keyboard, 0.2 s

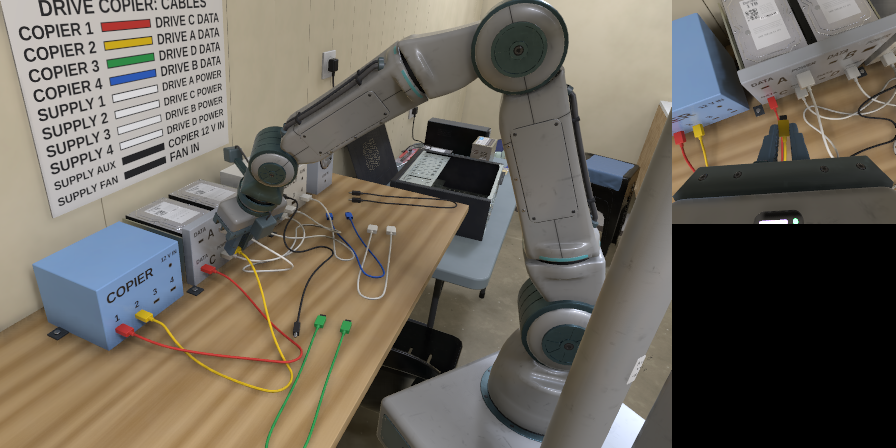R -152 446 743, -35 88 32, 67 -1 74, 15. Base. Camera 548, 3 47 88, 100 -6 0

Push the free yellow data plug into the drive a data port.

> a15 f1 w7 q8 x15
